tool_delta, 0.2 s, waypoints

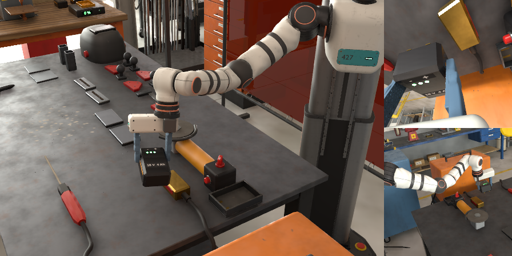R -83 651 988, -7 97 -25, 96 13 26, 72. Camera 776, -1 50 87, 100 2 0

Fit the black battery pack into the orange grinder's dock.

R470527501488497447490
